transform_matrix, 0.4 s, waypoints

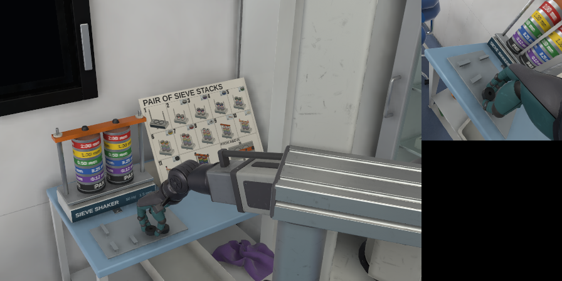R 254 596 31, 0 0 -100, 34 94 0, 25, tips 15 27 122, 24 67 123, 6 66 123, -8 30 74, -17 31 65. Base. Camera -677 154 814, 86 26 -45, 30 -96 2
matrix: -0.940 0.340 0.004 0.254 0.340 0.940 0.002 0.596 -0.003 0.003 -1.000 0.031; gripper: 0.025; thumb: 0.015 0.027 0.122; index: 0.024 0.067 0.123; middle: 0.006 0.066 0.123; ring: -0.008 0.030 0.074; little: -0.017 0.031 0.065
base: 0.000 0.000 0.000

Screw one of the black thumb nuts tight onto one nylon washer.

matrix: -0.937 0.348 0.005 0.254 0.348 0.937 0.001 0.629 -0.005 0.003 -1.000 0.103; gripper: 0.010; thumb: 0.016 0.036 0.120; index: 0.023 0.063 0.122; middle: 0.006 0.062 0.122; ring: -0.008 0.029 0.068; little: -0.016 0.030 0.060
